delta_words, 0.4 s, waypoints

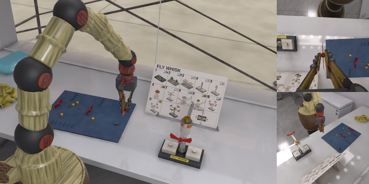R -24 890 1191, 0 100 1, -97 -1 25, 13. Base. Camera 1094, 2 55 83, 100 -4 0

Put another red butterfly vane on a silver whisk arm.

R right 88 up 51 near 34 cw 3 close 5 B500500500
